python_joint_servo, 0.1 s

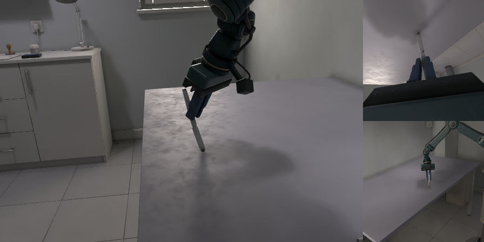R joints 28 55 85 -38 47 88, 487 -114 91, 0 47 -88, -100 -1 0, 11. Camera -33 -518 311, 72 61 -34, 63 -77 -5
arm.servo_j([0.490, 0.960, 1.488, -0.659, 0.825, 1.536])
arm.gripper.move(0.011)

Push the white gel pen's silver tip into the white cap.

arm.servo_j([0.571, 1.044, 1.371, -0.891, 0.876, 1.677])
arm.gripper.move(0.000)
